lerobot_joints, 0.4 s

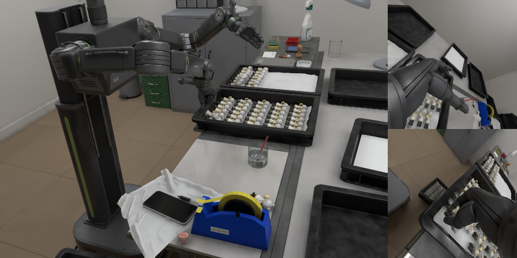R joints 98 7 -113 99 98 -43 -11, 399 104 71, 6 -22 -97, -12 97 -22, 8, tips 14 25 104, 14 52 105, 6 38 53, -9 36 47, -18 35 43. L joints 28 60 -3 114 85 -56 89, 538 253 326, 26 -95 -19, -89 -31 33, 81, tips 13 10 103, 18 -89 104, 3 -89 105, -11 -90 102, -24 -88 86. Torso joints 636. Camera 835 -1004 647, -35 80 -48, 93 37 -6
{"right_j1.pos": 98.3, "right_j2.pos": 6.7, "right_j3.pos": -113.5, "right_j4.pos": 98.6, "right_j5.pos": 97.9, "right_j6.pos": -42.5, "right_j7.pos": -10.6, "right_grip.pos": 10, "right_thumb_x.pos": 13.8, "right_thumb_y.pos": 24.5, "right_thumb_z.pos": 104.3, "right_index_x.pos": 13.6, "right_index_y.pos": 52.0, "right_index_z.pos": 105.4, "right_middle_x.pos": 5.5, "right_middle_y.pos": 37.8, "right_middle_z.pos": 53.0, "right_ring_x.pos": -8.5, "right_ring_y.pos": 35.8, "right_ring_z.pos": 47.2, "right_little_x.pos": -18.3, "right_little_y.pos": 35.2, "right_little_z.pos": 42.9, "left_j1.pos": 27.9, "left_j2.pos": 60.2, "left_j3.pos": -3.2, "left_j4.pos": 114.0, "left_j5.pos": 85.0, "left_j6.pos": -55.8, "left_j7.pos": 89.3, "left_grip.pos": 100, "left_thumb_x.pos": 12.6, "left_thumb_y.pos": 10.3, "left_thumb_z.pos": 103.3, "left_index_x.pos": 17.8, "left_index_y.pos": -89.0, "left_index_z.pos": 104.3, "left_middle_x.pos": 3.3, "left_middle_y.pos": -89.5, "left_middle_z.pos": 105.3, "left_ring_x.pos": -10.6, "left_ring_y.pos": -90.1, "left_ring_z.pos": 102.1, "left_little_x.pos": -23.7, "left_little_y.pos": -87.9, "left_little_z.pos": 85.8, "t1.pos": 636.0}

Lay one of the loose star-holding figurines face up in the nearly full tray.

{"right_j1.pos": 95.2, "right_j2.pos": 5.8, "right_j3.pos": -115.7, "right_j4.pos": 96.8, "right_j5.pos": 94.7, "right_j6.pos": -40.3, "right_j7.pos": -10.5, "right_grip.pos": 0, "right_thumb_x.pos": 14.6, "right_thumb_y.pos": 35.9, "right_thumb_z.pos": 101.3, "right_index_x.pos": 14.9, "right_index_y.pos": 41.7, "right_index_z.pos": 102.2, "right_middle_x.pos": 5.5, "right_middle_y.pos": 37.3, "right_middle_z.pos": 53.3, "right_ring_x.pos": -8.8, "right_ring_y.pos": 35.2, "right_ring_z.pos": 46.9, "right_little_x.pos": -17.8, "right_little_y.pos": 34.4, "right_little_z.pos": 43.5, "left_j1.pos": 27.9, "left_j2.pos": 60.2, "left_j3.pos": -3.2, "left_j4.pos": 114.0, "left_j5.pos": 85.0, "left_j6.pos": -55.8, "left_j7.pos": 89.3, "left_grip.pos": 100, "left_thumb_x.pos": 12.6, "left_thumb_y.pos": 10.3, "left_thumb_z.pos": 103.3, "left_index_x.pos": 17.8, "left_index_y.pos": -89.0, "left_index_z.pos": 104.3, "left_middle_x.pos": 3.3, "left_middle_y.pos": -89.5, "left_middle_z.pos": 105.3, "left_ring_x.pos": -10.6, "left_ring_y.pos": -90.1, "left_ring_z.pos": 102.1, "left_little_x.pos": -23.7, "left_little_y.pos": -87.9, "left_little_z.pos": 85.8, "t1.pos": 636.0}
